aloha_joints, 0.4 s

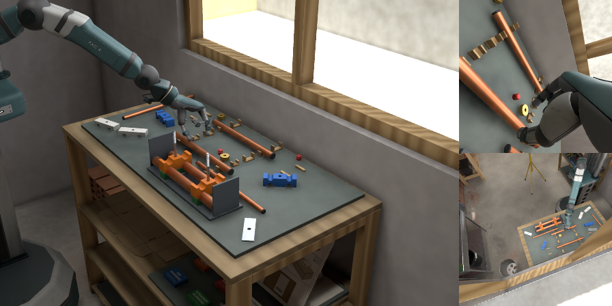R joints -52 56 72 3 -37, 525 592 94, 45 -1 -89, 15 99 7, 27, tips 15 18 124, 16 76 125, 6 44 74. Torso joints 611. Base. Camera 1819 -240 853, -71 52 -47, 59 80 -1
[-0.916, 0.984, 1.261, 0.060, -0.641, 0.28, 0.015, 0.018, 0.124, 0.016, 0.076, 0.125, 0.006, 0.044, 0.074, 0.611, 0.000, 0.000, 0.000]

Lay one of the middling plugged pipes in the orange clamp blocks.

[-0.937, 1.053, 1.220, 0.037, -0.800, 0.28, 0.015, 0.018, 0.124, 0.016, 0.076, 0.125, 0.006, 0.044, 0.074, 0.611, 0.000, 0.000, 0.000]
